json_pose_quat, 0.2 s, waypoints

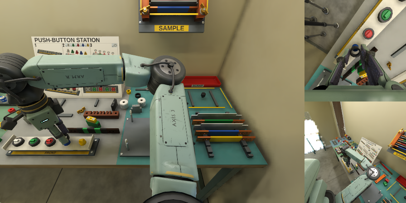R 352 416 79, -1 -1 -100, 47 88 -1, 30. Base. Camera 232 31 484, 67 27 -69, 38 -93 0
{"arm": {"position": [0.352, 0.416, 0.079], "rotation": [0.002, -0.244, -0.970, 0.003], "gripper": 0.030}, "base": [0.000, 0.000, 0.000]}

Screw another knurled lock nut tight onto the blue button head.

{"arm": {"position": [0.350, 0.417, 0.071], "gripper": 0.020}}
